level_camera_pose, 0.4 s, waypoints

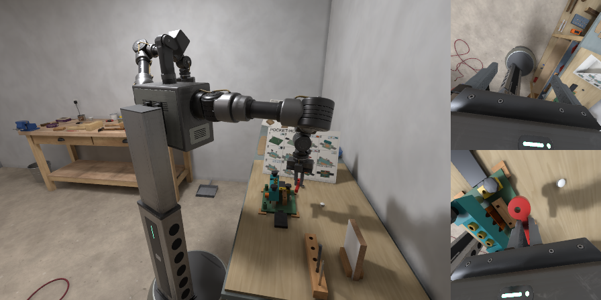R 315 551 909, 0 100 -1, 89 0 -46, 13. L -253 202 1450, 0 100 0, 99 0 -11, 110. Base. Camera 691, -2 37 93, 100 5 0
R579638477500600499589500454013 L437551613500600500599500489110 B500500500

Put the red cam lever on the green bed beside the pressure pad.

R572644475500600500597500477000
